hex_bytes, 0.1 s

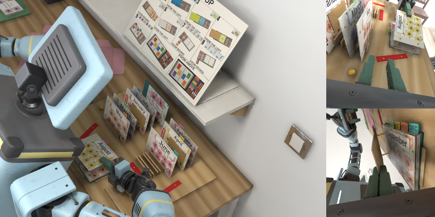R -76 1304 973, -69 20 69, 11 98 -17, 1. L -160 1290 1260, 48 47 -74, -82 -6 -57, 24. Base. Camera 1380, 7 72 69, 99 -10 0

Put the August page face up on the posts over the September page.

800800800800800800FFF8006E28097F38877E1C76800800800
